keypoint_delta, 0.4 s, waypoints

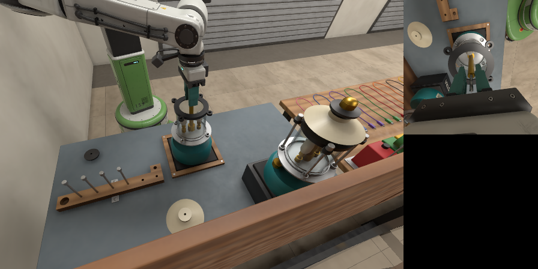R -19 365 476, 0 100 0, -36 0 93, 24. Base. Camera 637, 3 75 67, 100 -4 0

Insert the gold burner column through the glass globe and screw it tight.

R500500500526500530474500471 B500500500
